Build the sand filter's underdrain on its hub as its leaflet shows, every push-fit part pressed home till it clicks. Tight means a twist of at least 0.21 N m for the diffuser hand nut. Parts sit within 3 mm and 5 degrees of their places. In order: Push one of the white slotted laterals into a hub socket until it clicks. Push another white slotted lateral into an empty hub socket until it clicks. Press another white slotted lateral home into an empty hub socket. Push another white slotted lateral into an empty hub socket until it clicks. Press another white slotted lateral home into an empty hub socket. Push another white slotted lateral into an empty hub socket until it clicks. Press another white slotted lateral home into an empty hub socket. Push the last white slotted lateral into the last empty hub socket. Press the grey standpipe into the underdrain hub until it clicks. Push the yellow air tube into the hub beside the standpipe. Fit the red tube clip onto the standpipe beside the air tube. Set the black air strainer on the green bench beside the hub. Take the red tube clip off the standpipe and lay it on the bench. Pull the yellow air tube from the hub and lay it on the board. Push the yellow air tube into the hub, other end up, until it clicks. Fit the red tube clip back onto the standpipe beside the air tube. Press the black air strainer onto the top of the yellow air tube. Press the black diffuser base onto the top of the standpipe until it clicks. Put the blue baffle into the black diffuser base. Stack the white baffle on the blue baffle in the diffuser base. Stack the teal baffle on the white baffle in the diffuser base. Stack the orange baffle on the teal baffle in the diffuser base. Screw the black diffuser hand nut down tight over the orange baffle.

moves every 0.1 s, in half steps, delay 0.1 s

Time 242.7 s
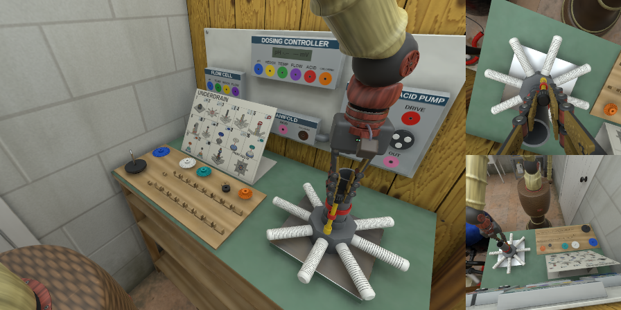C534 R556585343499600500405499530020e477456306

R496508498
R496506500
hold
hold
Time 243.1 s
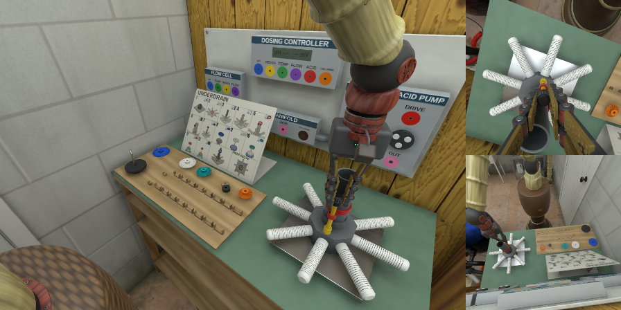C534 R556587343499600500405499530020e478457306

R496496498
hold
hold
R498502499
R498506499
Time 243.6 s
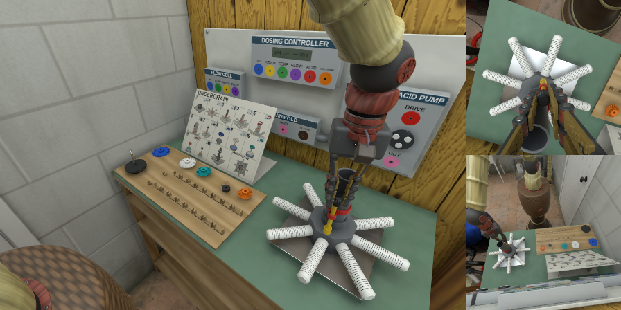C534 R556587343499600500405499530020e478457306

R496510498
R496508498
R494510499
R496514500
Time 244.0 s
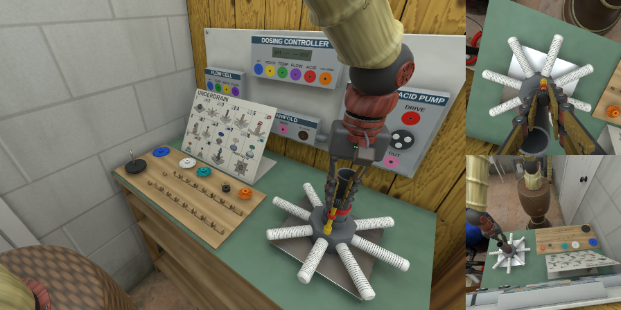C534 R556588343500600500405500530020e479458306

hold
hold
hold
R495510497
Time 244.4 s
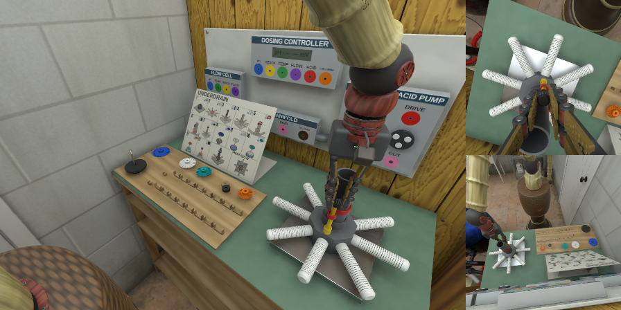C534 R556588343499600500405499530020e479458307

R495504497
R495502497
R496498500
R496496500
R496494498
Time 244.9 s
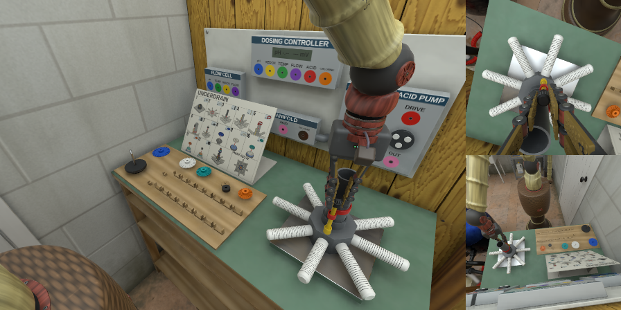C534 R556588343499600499405499530020e479458307

hold
hold
hold
hold
